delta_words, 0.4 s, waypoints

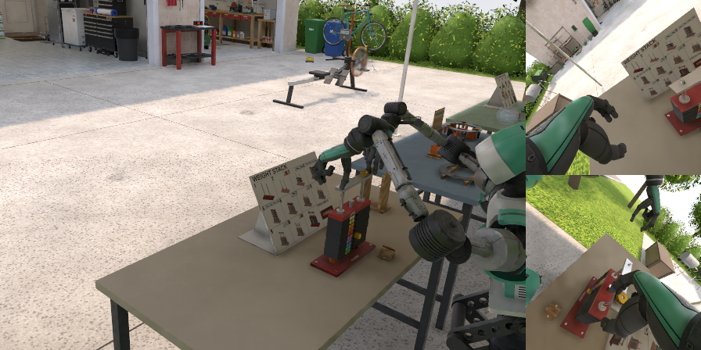R 435 582 1589, -1 100 0, -63 -1 -78, 50, tips 15 16 125, 24 78 126, 6 86 126, -10 40 66, -21 39 60. L 229 525 1293, 0 100 1, 82 1 -58, 48, tips 15 -15 124, 24 -78 126, 6 -78 125, -10 -41 66, -21 -39 60. Base. Camera 907, 2 37 93, 100 -5 0

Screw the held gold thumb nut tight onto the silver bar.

R left 20 up 10 near 4 tipaway 0 close 3i500500500m500493500r500500499l500500500 L left 2 down 1 tipaway 0 close 1t500501500m500500500r500500500l500500500 B500500500
